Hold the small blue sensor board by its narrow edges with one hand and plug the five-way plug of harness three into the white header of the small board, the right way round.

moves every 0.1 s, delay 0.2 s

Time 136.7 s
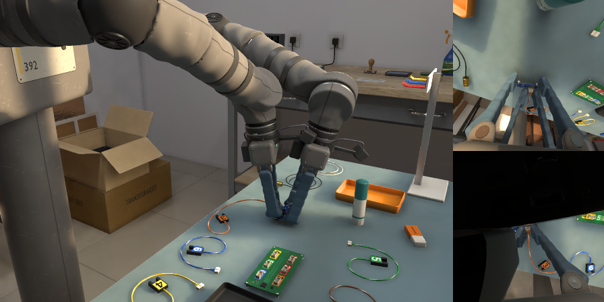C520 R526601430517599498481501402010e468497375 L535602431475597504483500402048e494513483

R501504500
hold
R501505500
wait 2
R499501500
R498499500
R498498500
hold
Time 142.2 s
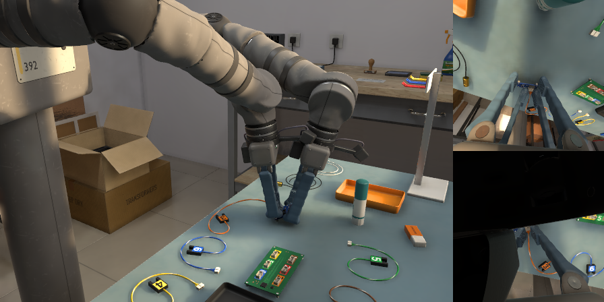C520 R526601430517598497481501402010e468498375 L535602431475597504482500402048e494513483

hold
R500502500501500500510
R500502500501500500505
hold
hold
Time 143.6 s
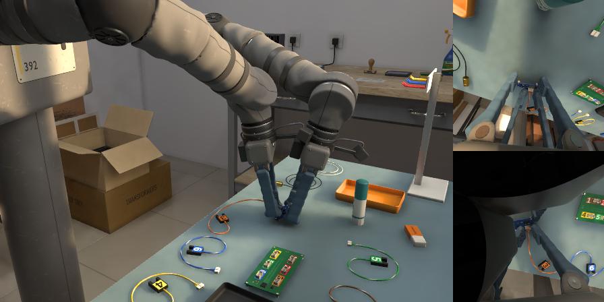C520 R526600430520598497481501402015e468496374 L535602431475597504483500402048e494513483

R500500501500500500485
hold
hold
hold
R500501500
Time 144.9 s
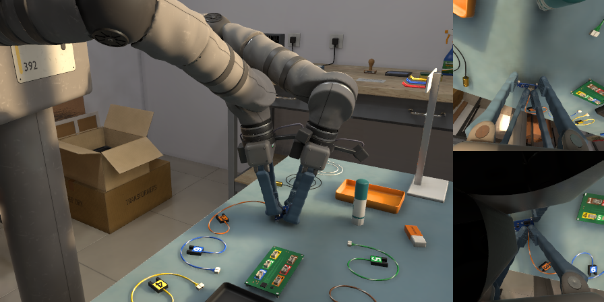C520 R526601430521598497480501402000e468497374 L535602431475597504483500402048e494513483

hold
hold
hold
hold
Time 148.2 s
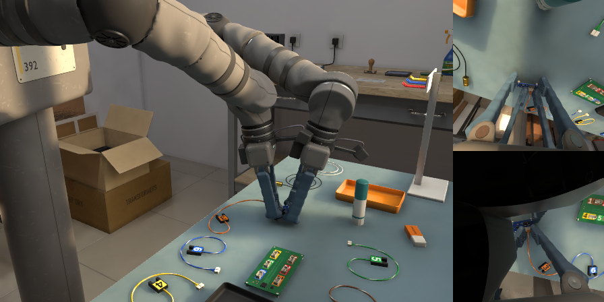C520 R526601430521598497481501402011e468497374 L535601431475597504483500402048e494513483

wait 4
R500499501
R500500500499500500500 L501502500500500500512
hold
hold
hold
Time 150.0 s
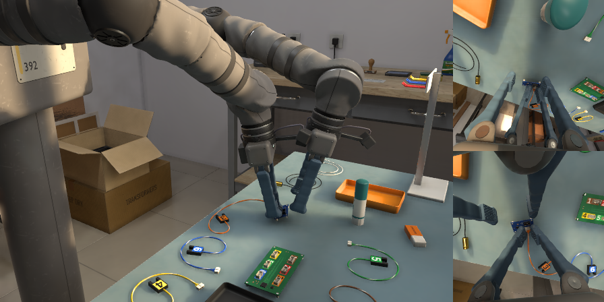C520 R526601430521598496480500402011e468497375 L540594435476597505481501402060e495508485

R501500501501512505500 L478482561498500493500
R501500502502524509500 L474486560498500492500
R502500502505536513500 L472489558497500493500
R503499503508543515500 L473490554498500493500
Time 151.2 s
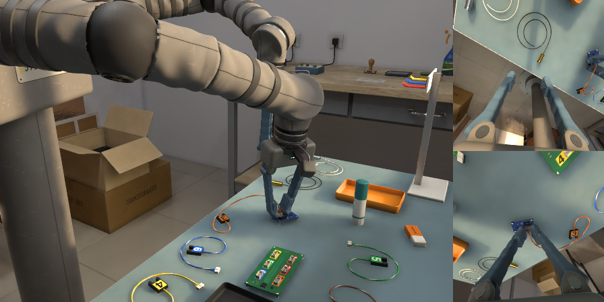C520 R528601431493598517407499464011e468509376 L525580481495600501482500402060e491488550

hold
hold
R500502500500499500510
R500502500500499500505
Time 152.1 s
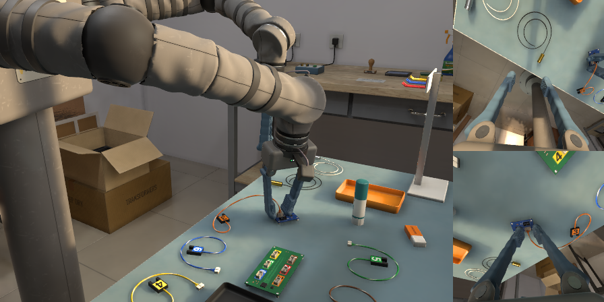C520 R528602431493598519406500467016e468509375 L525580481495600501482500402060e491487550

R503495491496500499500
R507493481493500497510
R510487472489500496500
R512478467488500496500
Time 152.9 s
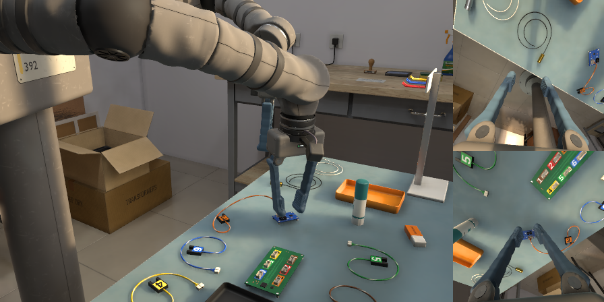C520 R532592419498600504406500467026e468501373 L525580481495600501482500402060e491487550

R500478499
hold
hold
hold
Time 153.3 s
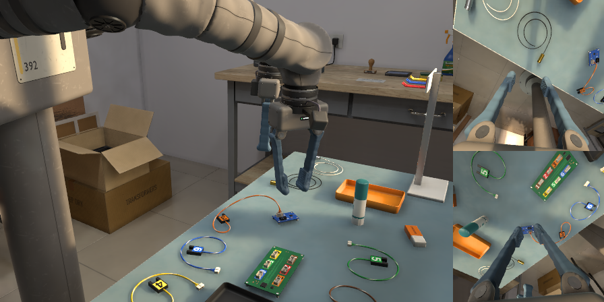C520 R533581418499600502406499467026e467492372 L525580481495600501482500402060e491487550

hold
hold
hold
hold
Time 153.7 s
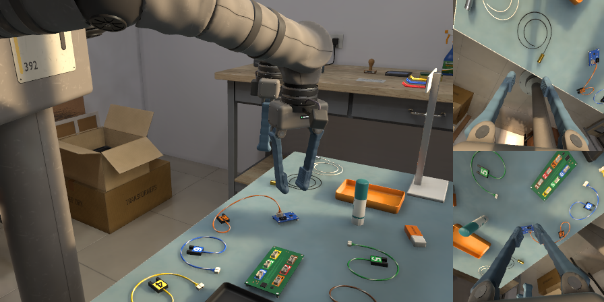C520 R533581418498600502406499467026e467492372 L525580481495600501482500402060e491487550

hold
hold
hold
hold
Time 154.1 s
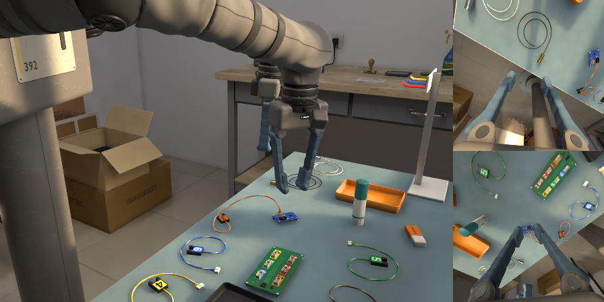C520 R533581418498600502406499467026e467492372 L525580481495600501482500402060e491487550

done
